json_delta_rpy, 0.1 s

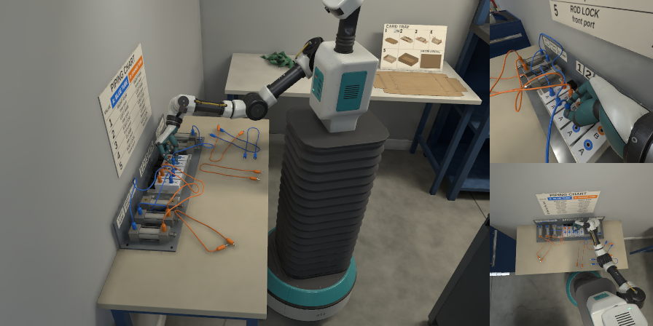R 638 -24 954, -24 55 -80, 93 36 -4, 1, tips 15 36 124, 17 58 125, 7 45 63, -10 43 56, -22 42 51. Base. Camera 615 1191 1864, -17 -77 -61, -98 21 2

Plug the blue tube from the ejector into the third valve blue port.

{"arm": {"grip": 0.00, "thumb": {"thumb_x": -1.0, "thumb_y": -7.8, "thumb_z": 3.9}, "index": {"index_x": -1.8, "index_y": 6.2, "index_z": 3.2}}}
